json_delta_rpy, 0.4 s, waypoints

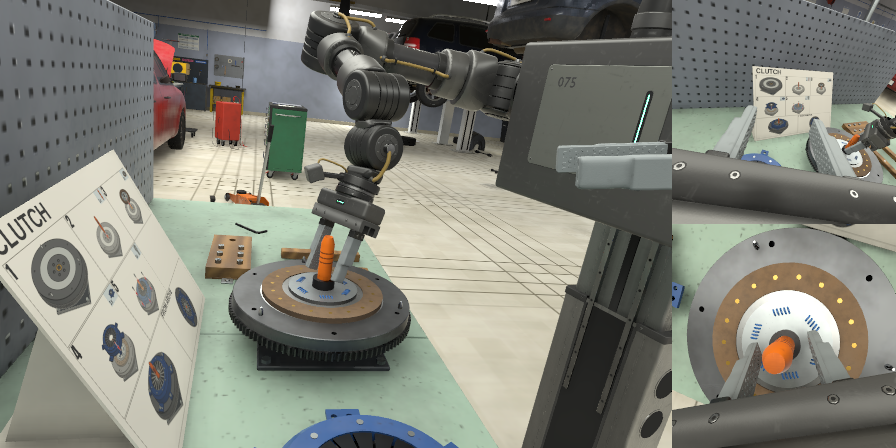R 502 -114 123, 34 14 -93, 33 -94 -2, 52. L 488 279 371, 78 -61 -18, -61 -79 0, 59. Base. Camera 789 509 406, -41 -86 -29, -91 39 12

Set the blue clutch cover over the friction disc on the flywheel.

{"right": {"position": {"x": -35.3, "y": 23.7, "z": 33.8}, "rotation": {"roll": -1.5, "pitch": 1.0, "yaw": 6.5}}, "left": {"position": {"x": 20.5, "y": 10.8, "z": -27.3}, "rotation": {"roll": 13.1, "pitch": 4.7, "yaw": -5.8}}}
